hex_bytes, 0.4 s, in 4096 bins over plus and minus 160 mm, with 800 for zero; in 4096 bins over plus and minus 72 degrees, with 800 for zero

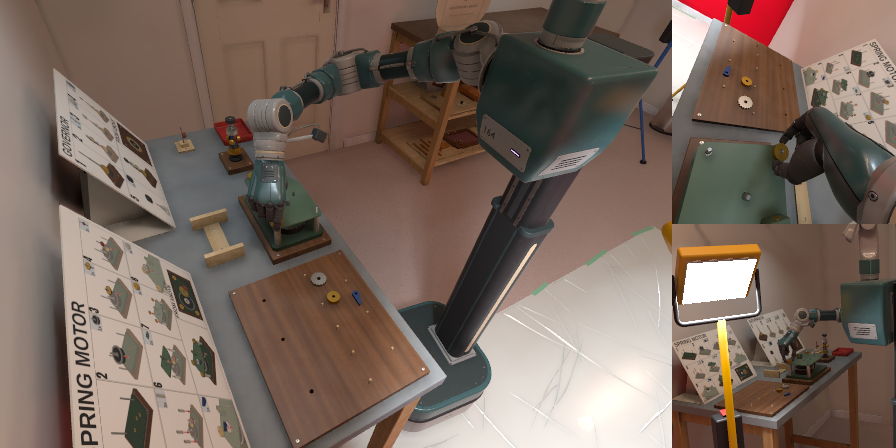R -92 577 599, -2 100 2, 4 2 -100, 16, tips 12 24 124, 16 66 125, 7 45 63, -10 43 56, -22 42 51. Base. Camera 671, 5 70 72, 100 -7 0

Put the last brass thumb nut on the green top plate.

800800800800800800B708207CE8017FF8548008007F986C8027F184B7FE7F6836800800800
